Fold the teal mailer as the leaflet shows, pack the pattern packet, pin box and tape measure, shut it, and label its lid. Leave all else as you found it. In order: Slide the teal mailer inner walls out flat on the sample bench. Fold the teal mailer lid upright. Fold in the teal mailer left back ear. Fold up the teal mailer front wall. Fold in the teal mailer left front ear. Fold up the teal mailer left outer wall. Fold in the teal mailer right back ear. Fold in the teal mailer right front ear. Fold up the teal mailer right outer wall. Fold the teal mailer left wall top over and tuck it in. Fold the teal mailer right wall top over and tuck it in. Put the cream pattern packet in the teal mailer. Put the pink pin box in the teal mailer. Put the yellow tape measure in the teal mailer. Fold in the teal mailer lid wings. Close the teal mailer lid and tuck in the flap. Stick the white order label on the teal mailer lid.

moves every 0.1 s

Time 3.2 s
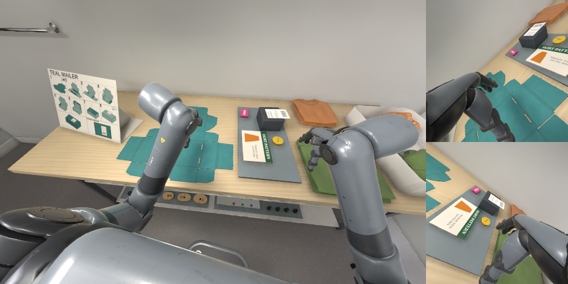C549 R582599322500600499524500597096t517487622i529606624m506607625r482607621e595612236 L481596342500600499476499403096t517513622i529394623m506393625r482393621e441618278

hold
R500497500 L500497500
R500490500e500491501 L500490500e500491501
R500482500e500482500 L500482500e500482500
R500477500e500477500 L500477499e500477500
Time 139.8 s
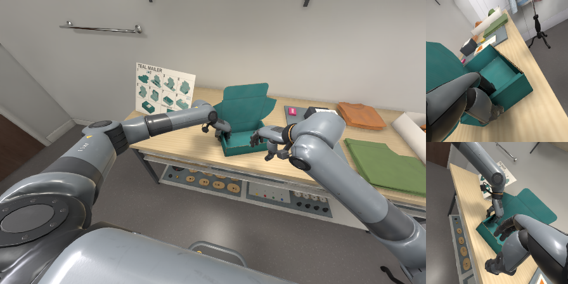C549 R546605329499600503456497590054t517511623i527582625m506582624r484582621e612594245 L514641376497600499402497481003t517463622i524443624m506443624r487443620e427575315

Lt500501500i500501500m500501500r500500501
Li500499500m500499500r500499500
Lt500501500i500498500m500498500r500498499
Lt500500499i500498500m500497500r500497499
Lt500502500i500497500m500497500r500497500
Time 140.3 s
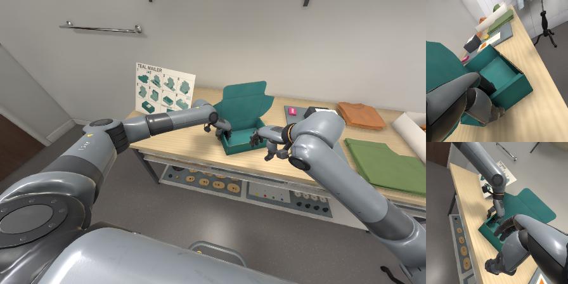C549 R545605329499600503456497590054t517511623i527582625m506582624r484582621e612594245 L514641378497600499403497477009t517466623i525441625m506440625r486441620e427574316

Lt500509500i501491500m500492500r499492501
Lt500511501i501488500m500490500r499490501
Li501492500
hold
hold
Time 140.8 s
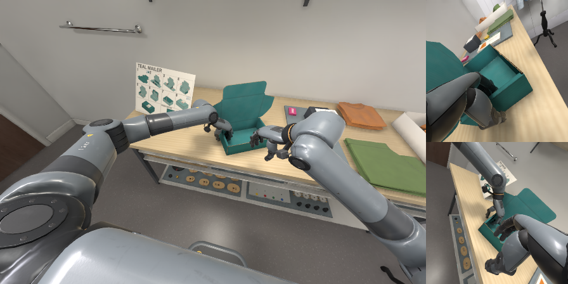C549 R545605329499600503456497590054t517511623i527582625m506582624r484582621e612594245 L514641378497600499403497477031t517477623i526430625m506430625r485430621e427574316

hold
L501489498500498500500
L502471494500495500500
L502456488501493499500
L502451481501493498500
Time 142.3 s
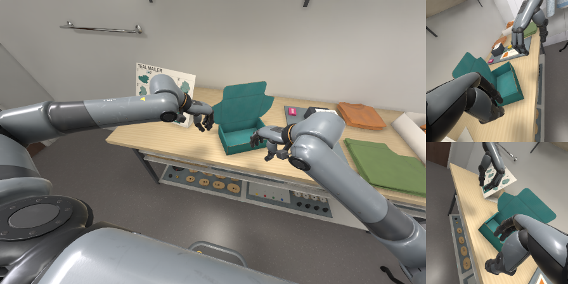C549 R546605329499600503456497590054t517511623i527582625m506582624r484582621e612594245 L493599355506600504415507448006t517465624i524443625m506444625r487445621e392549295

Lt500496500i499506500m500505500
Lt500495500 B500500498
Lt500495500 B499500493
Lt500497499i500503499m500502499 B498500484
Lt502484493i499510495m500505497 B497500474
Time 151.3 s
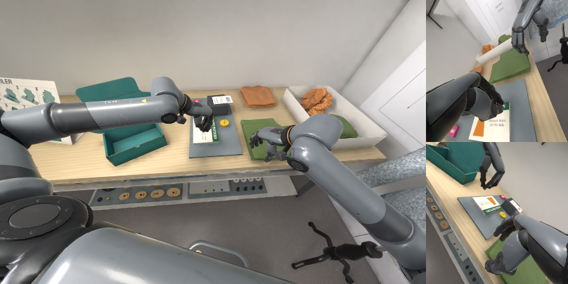C549 R546606329499600503456497590054t517511623i527582625m506582624r484582621e612595244 L493601355506600503415507448000t516460623i524448625m506450624r487449621e392550295

R500521500e500521500 L500520500e500521500
R499521500e500521500 L500521499t501497499e500521499
R499518500e500520501 L500518499e500519499
R500511500e500516503 L500512500e500515500
Lt500498499
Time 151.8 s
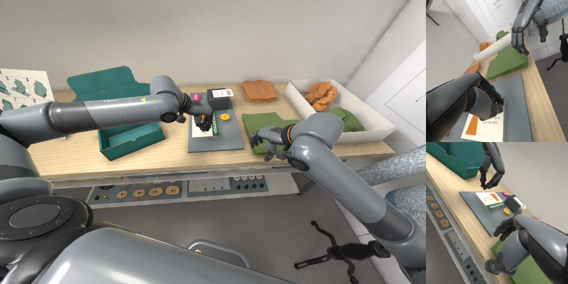C549 R545605329499600503456497590054t517511623i527582625m506582624r484582621e612594245 L493600355506600503415507448000t517459623i524448625m506450624r487449621e391550294

hold
hold
hold
Lt501497499
R491500504502503500500 L498500510
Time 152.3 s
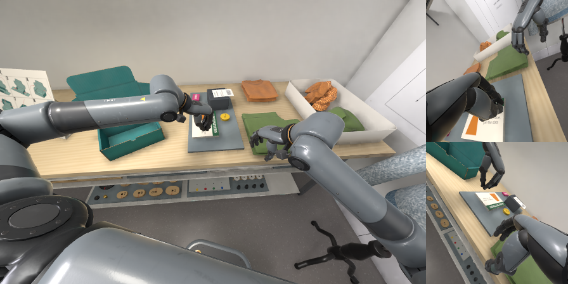C549 R545605329499600503456497590054t517511623i527582625m506582624r484582621e612594245 L493600355506600503415507448000t516460623i524448625m506450624r487449621e391549295

R472499512505510501500 L492498532501499499500
R457498519508515502500 L487497549501499498500
R450498522509517502500 L485497556501499498500
R450498521510517502500 L485497556501499498500
R450498520510517502500 L486496554502498499500
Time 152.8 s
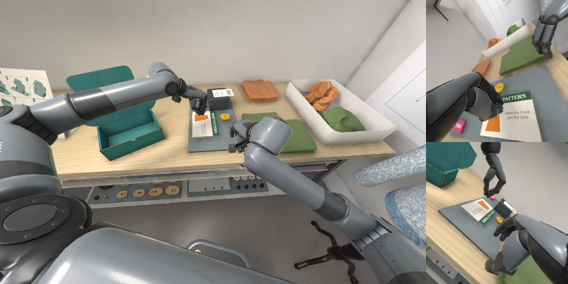C549 R522604340499598518483482597054t517511623i527582625m506582624r484583621e597600260 L486598382509600505416510447000t517459623i524448625m506450624r487449621e398553301

R453499517511516502500 L486496554502498499500
R458501514512514502500 L486496555502499499500
R467504509513512502500 L486498554502499498500
R478508502515509501500 L487502551t500498499
R488512495517506500500e498506495 L490511544502498499500
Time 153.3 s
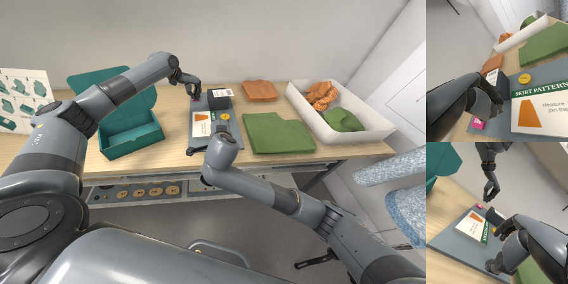C549 R505605345502592538504462592054t517511623i527582625m506582624r484583621e579604269 L479598407512599506417513446000t517460623i524448625m506450624r487449621e413558313

R496516490518504500500 L494526535
R501516488517502499500 L495536526t501497500
R502513490513501499500 L497535517e524509508
R501509493508500500500 L498525510
R500504497503500500500 L499512504
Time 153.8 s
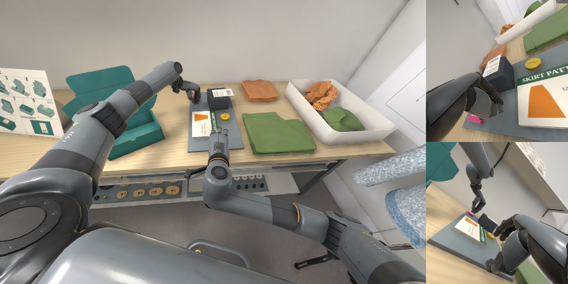C549 R504612341505579561507438579054t517511623i527582625m506582624r484583621e583607263 L477613420512599507418514445000t517460623i524448625m506450624r487449621e427563319

R500501499
R500499500500500500500 L499500500
hold
hold
L501499500
Lt500498499
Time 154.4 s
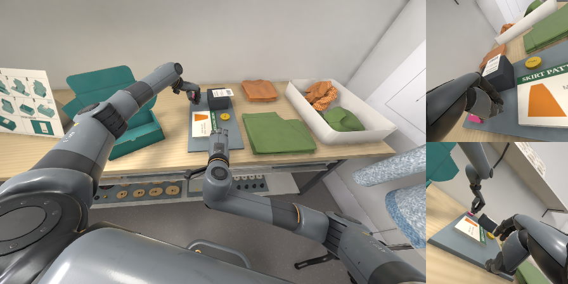C549 R504611341505579561507438578054t517511623i527582625m506582624r484583621e583607263 L477613420512599508418514444000t517459623i524448625m506450624r487449621e428563319

L500498499
L500498498
L500498498
L500499499t501497499
hold
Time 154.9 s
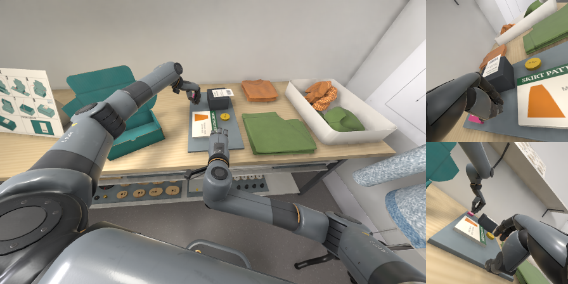C549 R504611341505579561507438578054t517511623i527582625m506582624r484583621e583607263 L477613420512599508418514444000t516460623i524448625m506450624r487449621e427563319

hold
L501514498
L501528496
L501530492500501500500
L502521488
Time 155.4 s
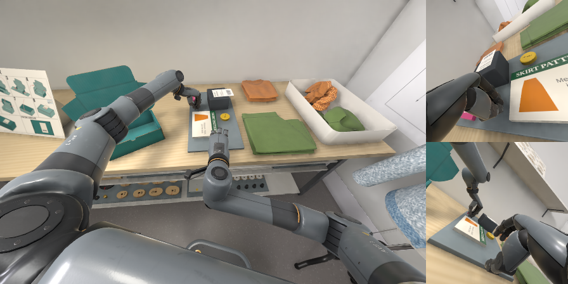C549 R504611341505579561507439579054t517511623i527582625m506582624r484583621e583607263 L477621418512599508418514445000t517459623i524448625m506450624r487449621e427567318

R500500499 L502511480
R500502499 L502506473t502492497i500506498m500502499e469501486
R501512501 L502506469t504478489i499515493m500507496
R502521503 L502506469t507465479i498524487m500512493
R502521502 L503505469t507465479i498524487
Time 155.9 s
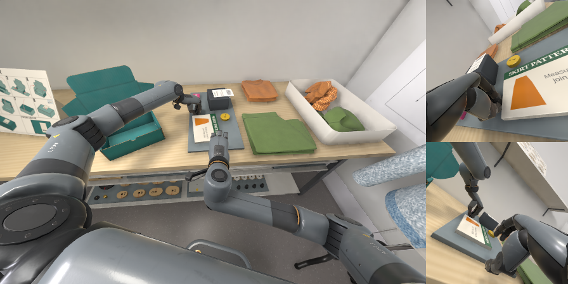C549 R504616342505579561507438579054t517511623i527582625m506582624r484583621e584608262 L478623406512599509418515445000t515454621i524449624m506449624r487449621e412568311

R501516501e501501498 L503504470
R500513501 L503504471
R500510501 L502504474
R500506500 L502505477m500513493
R500504500 L502505481
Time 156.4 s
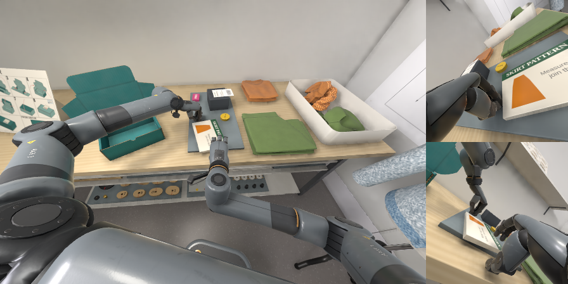C549 R504622342505579561507438578052t517513623i527582625m506582624r484583621e584608261 L479623393512599509418515445000t515453620i524449624m506448624r487449621e402566304

Rt500497500 L501505489
hold
Rt500496501
Rt500495501 Lt506474485i498519490m500511494
R500502503 L501505499t505481490i499515493m500508496
R501503507500498500500t500494500 L506504500t503488494i499510496m500505498
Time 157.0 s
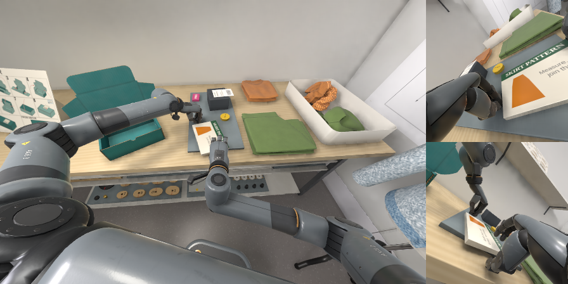C549 R504622342505579561507439579052t516513624i527582625m506582624r484583621e584608261 L479623391512599509418515445000t515453621i524449624m506448624r487449621e401565303

R503503512500496500500t501494500 L511503502t502496497i500506498m500503499
R504503513500496500500t501494500 L515503504t501503500i500501500m500500501e509500508
R503503513500496500500 L515502505t500504500i500499500m500499501
R501503512 L510502503t501495498i500503499m500501500
R499501510502498499500 Lt504479490i499513494m500505497
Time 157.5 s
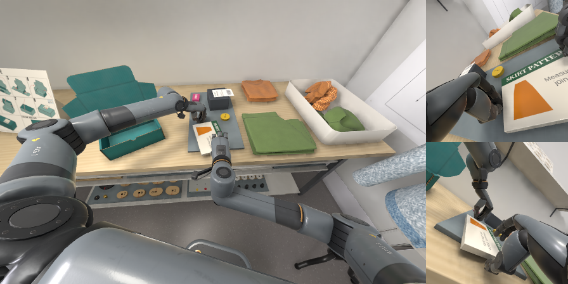C549 R505621347501579561502439579054t518511624i527582625m506582624r484583621e586606263 L485623392512599508418514445000t515458621i524449625m506450624r487449621e404566306

R498492506505497499500e505493505 Lt506466480i498521488m500510494
R499481503509495500500t500499500i500499500r500498500e509491504 Lt507466480i498522488m500510494
R498472504511495501500t500509500i500497500m500499500r501494500e510491504
R497471505510495501500t501512500i500496500m500498500e508491506 Lm500511494
R495472510507494500500 Li498522488
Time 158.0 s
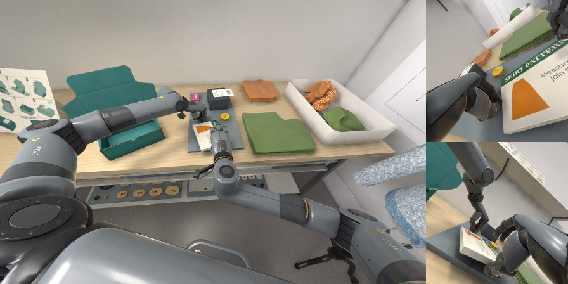C549 R503611349496570571496429570058t514505623i527580625m506581624r485578621e590602265 L485623392512599509418514445000t515452620i524450624m506449624r487449621e404566306

R495474514505493500500m500499500 L501502499t508469482
R494478516503493501500t502510500i500498500m500499500r500499500
R495482514502494501500t501508499i500496499m500497500r500497500 L500502499t506475486i499518491m500510495
R496487512501495500500t500509499i500495499m500496500r500496500 Lt504482490i499514494m500507497
R497492508500496500500t500509499i500495500m500495500r500496500 Lt503490494i499510496m500505498
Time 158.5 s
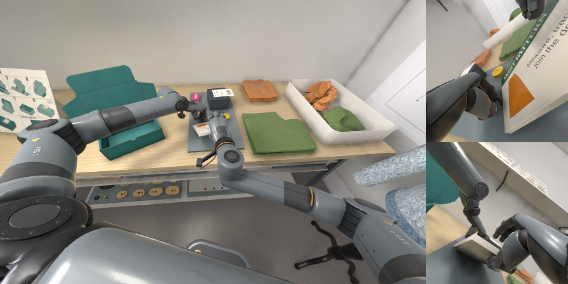C549 R500601357487567573488426566040t517519623i526575624m506578624r485574621e592597270 L485623392512599509418514445000t515452620i524449625m506448625r487449621e404566306

R499496506t500509499i500495500m500495500r500496500 L501502499t502497497i500506498m500502499
R499497505500498500500t501509499i500494500m500495500r500496500 Lt501504500i500501500m500500501
R499497504500498500500t501509498i499493499m500494499r500495500 Lt500505501i500499501m500499501
R499498503500498500500t501509498i499493499m500494499r500495500 Lt500504501
Rt501509498i500494499m500494499r500496500 Lm500498501
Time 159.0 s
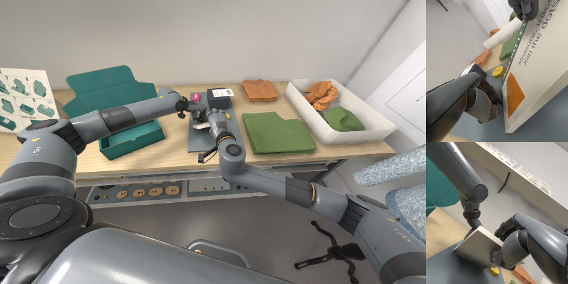C549 R499599359484567572486426566019t518531621i525565624m506569624r486567621e592595271 L485623392512599509418515445000t515458620i524448625m506449625r487449621e404566306

R500500500t500508499i500495499m500495500r500496500e502497501
R500500499500499500500t500508499i500495499m500496500r500496500
Rt500508498i500494499m500496500r500496500 L501501500
Rt501509497i499493498m500495499r500497499 L500496501i500501500
Rt501511496i499492498m500495499r500496499 L500488502m500499501
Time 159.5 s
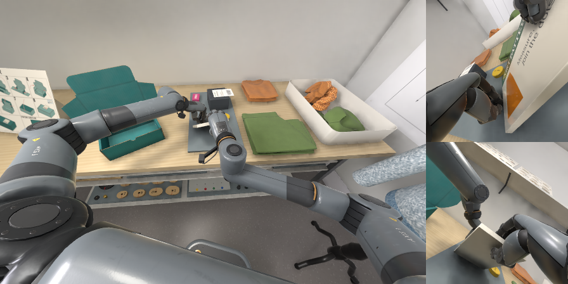C549 R499599359483567572485426565008t517537621i525561623m506563623r486563621e593594271 L485623392512599508418514445000t515459621i524448626m506448625r487449621e404566306

Rt502513496i499492498 L499482503
Rt502514495i499491498m500496499 L499483503t501486494i499509496m500505497
Rt502516494i499490497m500495499r500497499 L499489502t504471485i499517491m500510494
Rt502518493i499489496m500494498r500496499 Lt505468482i499519490m500511494
Rt502519493i499488496 Lt504477488i499513493m500508496
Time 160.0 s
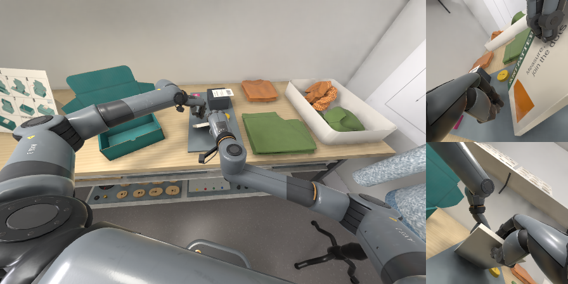C549 R499599359483567572485426565007t518537621i525560624m506561624r486562621e593594271 L485616393512599508418514445000t513454619i524453624m506448625r487449621e404563306

Rt503520492i499487496m500494498 Lt503486493i499507496m500506497
Rt503522491i499487495m500493498 Lt503494497i500502499m500504498
Rt503523490i499485494r500496499 Lt502502500i500498502m500502500
Lt501507501i500496502m500501500
Rt504525489i499485494m500492497
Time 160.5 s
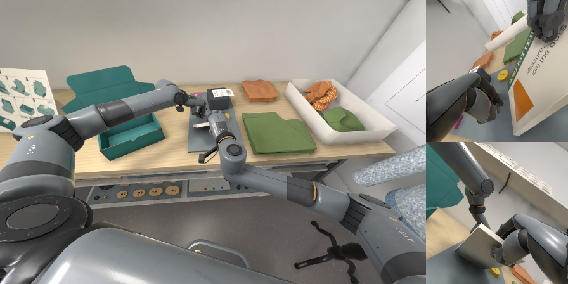C549 R499599359483567572485426565006t517537622i525559624m506561624r486561621e593594271 L485616393512599508418514445000t513456619i524449625m506447626r487449621e404563306

Rt504526488i499484494r500496498 L500501500
Rt504527487 Lt500495498i500504498m500502499
Lt503479491i499514493m500507496
Rt504529486i499482493m500491497 Lt506467482i498521488m500511494
Lt505474487i499516492m500509495
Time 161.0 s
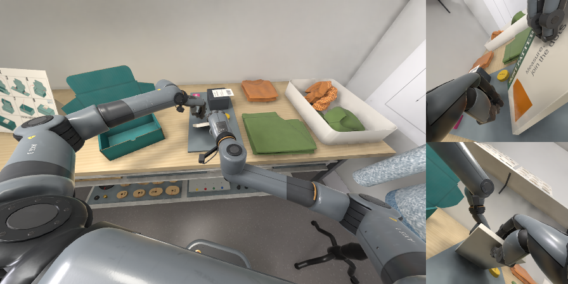C549 R499599359483567572485426565006t518537622i525559624m506560624r486561621e593594271 L485616393512599508418514445000t513455618i524452623m506448625r487449621e404563306

Rt505530485i498481492m500491496 Lt504484492i499510496m500507497
R503492503497497499500t505532484 L497488500t503491495i500501500m500504498r500496501
R508478510491493497500 L492466500t501516503i502479506m500484502r498481503
R511466514487490495500t505533482i498480490m500490495r500497499e521454518 L489450499t496542505i504456506m500467503r497463501
R512463514485488494500 L489447498t500552504i504453503m500458501r497463499
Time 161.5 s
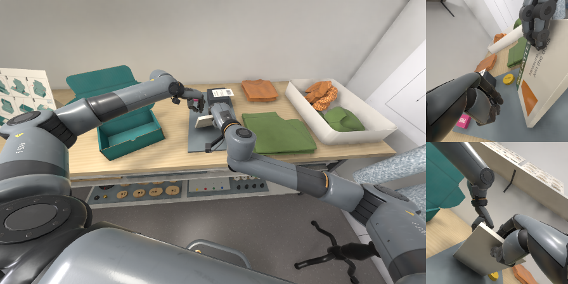C549 R502592362480575563476434571005t518538622i525560625m506560624r486561621e598584275 L482604393512599508418514445017t512466621i525436628m506431628r485430624e402558305

R512465513486487494500t505533481i498477489m500489495 L492461499t502539501i503470499m500471498
R513468511488487495500 L496481500i502484498r499487498
R514472509489486495500 L499496498499501501500t503506500m500496498
R515477507491484495500 L500500495499504502500m500499499
R516480504493483496500 L500500490499507503500t502500500i500497499m500500499
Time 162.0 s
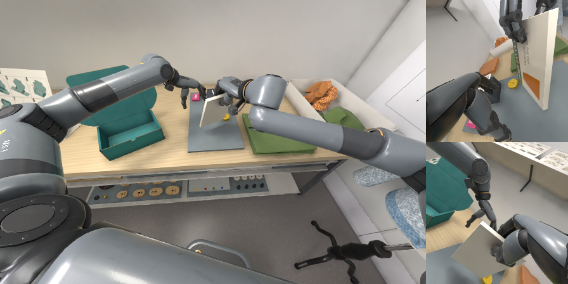C549 R509576367475589539450454573005t518539621i525560625m506561625r486561621e606554279 L479594392511599507416513447087t514505623i528403626m506402626r483403621e401554304

R517482503494483496500 L499499486499510503500i500497499
R518484501495483497500 L498499483499511504500t501499500m500501499
R520487500497484500500t505533481i498475488m500488494r500496499 L498500482499512505500t501499501
R521490497499485503500e507489490 L498500483498512505500
R523494495502486505500e511508489 L500499483498512505500t501499501i500498498
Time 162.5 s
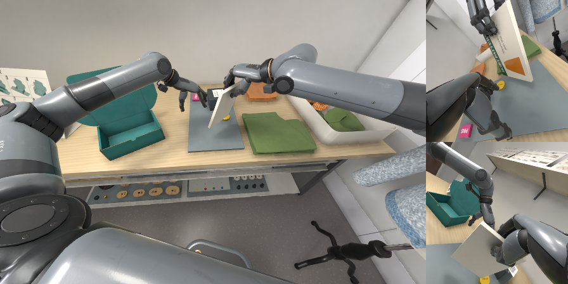C549 R519568368468591526429459558005t518539621i525560625m506561625r486561621e610536274 L479594383504600504406505465085t516504623i528403626m506403625r483403621e400553304

R525497493504487508500e513523489 L500499483498512505500i500498498
R527499492504488510500 L499499482498512505500i500497498e500496500
R528500492505488511500 L498499483498512505500i500496498e499493500
R527501491505488511500 L499500483499512504500i500496498
R527502491505488511500 L499500482498512504500i500496498
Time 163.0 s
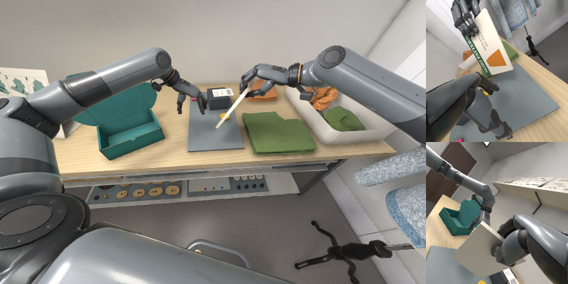C549 R532566364447581525428442537005t518539621i525560625m506561625r486561621e616551268 L478593374496600502401496487083t516503624i528405627m506403625r483403621e399550304

R527500492506488511500 L499498483498512505500i500496498
R524502492505490510500 L499499485499511504500i500496498
R519502494503492508500 L499500488499508503500i500496498
R512501496501494505500 L499500492499505502500i500496498
R505501498500497503500 Li500496498
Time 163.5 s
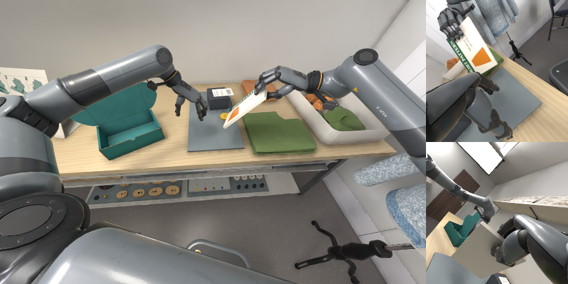C549 R543566361432570521433429521005t518539621i525560625m506561625r486561621e616563265 L477593367490599501401490504083t516503624i528405627m506403625r483403621e399550304

R501501499500499501500 Li500496498
Li500496498
Li500496498
Li500496498
Li500496498 B500500501
Li500495498 B501500506
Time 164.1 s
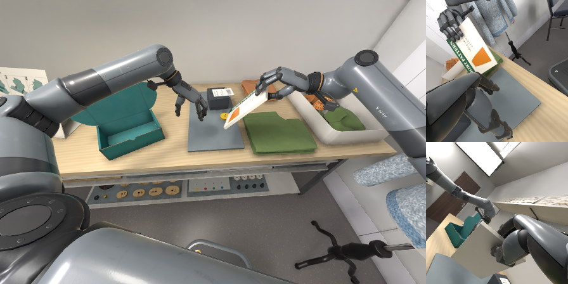C549 R543566361431570521433428520005t518539621i525560625m506561625r486561621e616564265 L477593367490599501401490505083t516503624i528406627m506403625r483403621e400550304

Li500495498 B504500516
R499499500 Li500495498 B507500529
L498501500i500496498 B509500541
R497500502 L497501500i500496498 B512501551
Li500496498 B514501559
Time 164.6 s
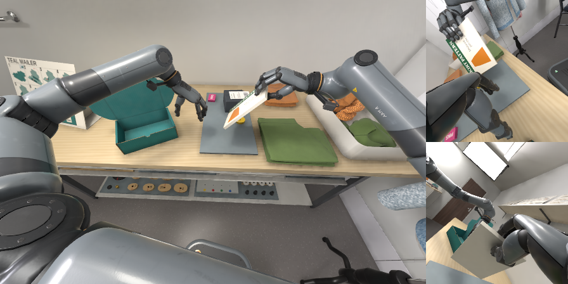C549 R543566361431570521433428520005t518539621i525560625m506561625r486561621e617564262 L477593366490599501401490505083t516503624i528405627m506403625r483403621e401550305

Li500496498 B515501565
L499500500i500496498 B517501570
R499499499m500487493r500497500 Li500496498 B518501576
Li500496498 B519501579
Li500496498 B519502580
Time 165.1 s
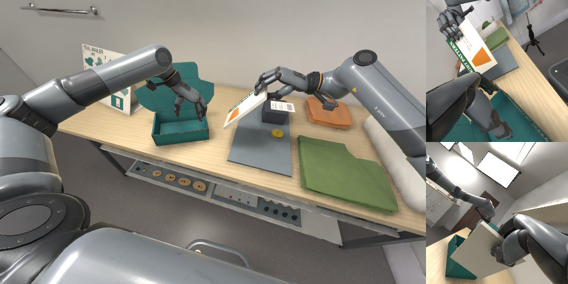C549 R542566361431570521433428520005t518539621i525560625m506561624r486561622e617564261 L476593366490599501401490505083t516503624i528405627m506403625r483403621e402549305

Rr500495499 Li500496498 B519502580
Li500496498 B518502577
Li500496498 B517501571
Li500496498 B516501564
R501499499 Li500495498 B514501558
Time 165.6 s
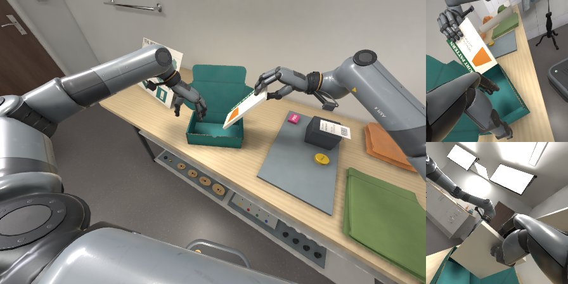C549 R542566361431570521433428520005t518539621i525560625m506560624r486561622e617564262 L477593366490599501401490505083t516503624i528406627m506403625r483403621e401550305

Li500495498 B512501550
R501499499 Li500495498 B509501540
L501499499i500496498 B507501529
R502499498 L502499499i500496498 B504500517
R503499498 L503499499i500496498
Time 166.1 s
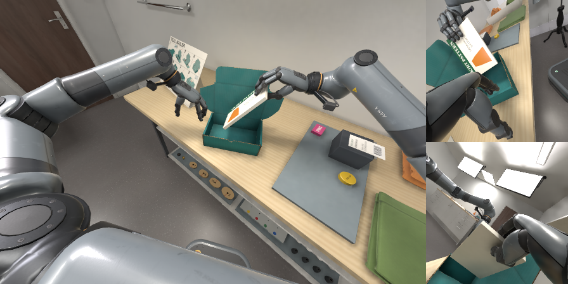C549 R543566361431570521433428520005t518539621i525560625m506560624r486561622e616564265 L477593366490600500401490505083t516503624i528405627m506403625r483403621e400550303

Li500496498
L501499499i500496498
Li500496498
Li500496498
Li500496498
